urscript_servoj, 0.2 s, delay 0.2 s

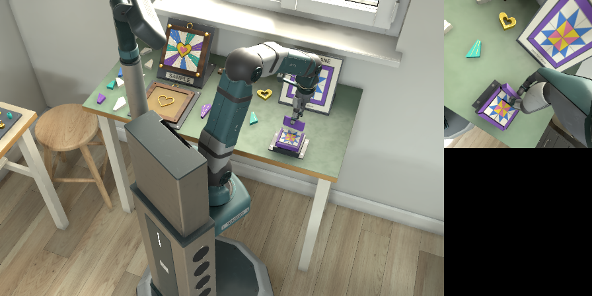R joints -4 14 111 54 -23, 454 32 862, -53 -28 -80, 71 37 -60, 0, tips 22 44 121, 18 61 109, 5 40 64. Torso joints 468. Base. Camera -520 -737 2108, 42 51 -75, 76 -64 0
servoj([-0.0782, 0.2479, 1.9390, 0.9484, -0.4019])
rq_move(255)
set_thumb([0.022, 0.044, 0.121])
set_index([0.018, 0.061, 0.109])
set_middle([0.005, 0.040, 0.064])
set_torso([0.468])
set_base([0.000, 0.000, 0.0000])

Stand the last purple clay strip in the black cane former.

servoj([-0.0761, 0.2570, 1.9287, 0.9524, -0.4587])
set_thumb([0.022, 0.048, 0.119])
set_index([0.018, 0.059, 0.108])
set_middle([0.006, 0.041, 0.064])
